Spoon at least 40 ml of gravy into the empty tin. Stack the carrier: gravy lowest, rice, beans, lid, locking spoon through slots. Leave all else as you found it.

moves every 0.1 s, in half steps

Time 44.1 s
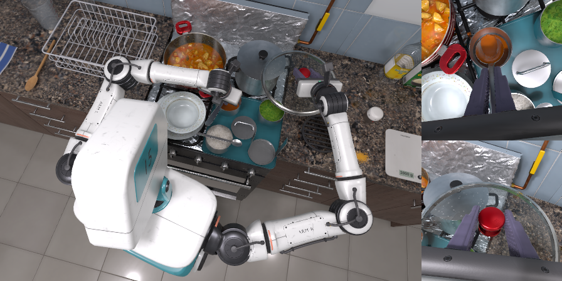C568 R589702396500557582600500500043e594681267 L521730381513596526589500455010e437678374

L511488519460500519500
L509488518466500517500
L506488515471500515500
L504490511481500511500
hold
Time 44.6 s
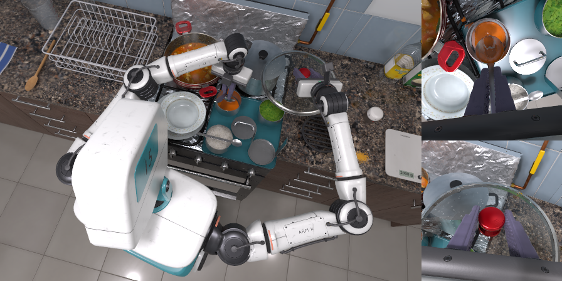C568 R589702396500557582600500500043e594681267 L523728385499600498589500455009e453677366

L499498503500500500500
hold
hold
hold
hold
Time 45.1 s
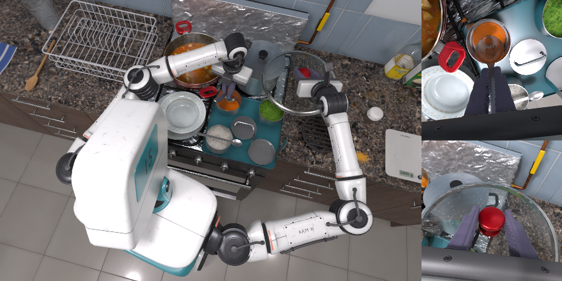C568 R589702396500557582600500500043e594681267 L523728385499600499589500455009e453677365

hold
L499498498498500501500
hold
hold
L498498501
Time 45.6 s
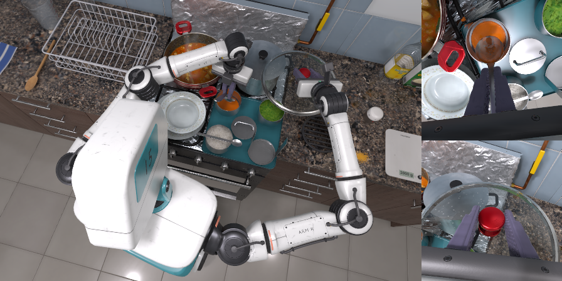C568 R589702396500557582600500500043e594681267 L523728385499600498589500455009e454677365

hold
L497502497507500497500
L495508491518500491500
L490512485527500486500
L489514481534498483500
